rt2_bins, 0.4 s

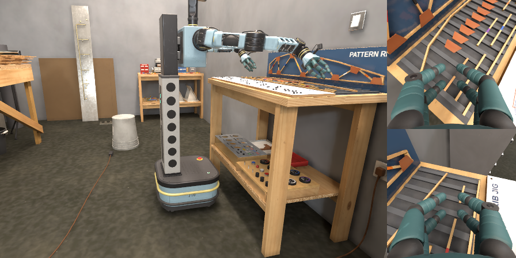R 602 -522 933, 24 -75 -62, -95 -31 1, 20, tips 19 -17 131, 19 19 131, -19 19 131, -19 -19 131. L 622 288 932, 38 -53 -76, -80 -60 1, 18, tips 19 16 132, 19 -19 132, -19 -19 132, -19 19 132. Base. Camera -314 -1556 998, 22 93 -28, 97 -23 0

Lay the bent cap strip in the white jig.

0 167 129 113 128 128 128 253 128 131 128 128 122 128 128 123 128 128 133 128 167 128 112 128 128 128 245 128 125 127 128 132 127 128 132 127 128 124 127 128 128 128
